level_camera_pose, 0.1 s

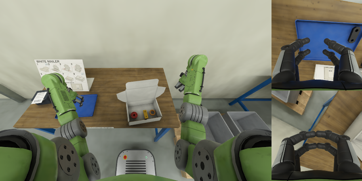R 355 562 453, 0 100 1, -83 0 -55, 0, tips 18 -8 130, 18 5 130, -18 6 130, -18 -7 130. L -448 610 347, 1 100 0, -99 1 -10, 37, tips 18 27 146, 18 -26 147, -18 -26 147, -18 26 147. Base. Head 0 52. Camera 723, 0 79 61, 100 0 0
R589641363500600501417500445000t500500500i500500500m500500500r500500500 L388653337501600500401501490037t500500500i500500500m500500500r500500500 B500500500 E500500

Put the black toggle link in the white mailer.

Rt500501499i500497499m500498499r500503499 L373653334500600500400500491037
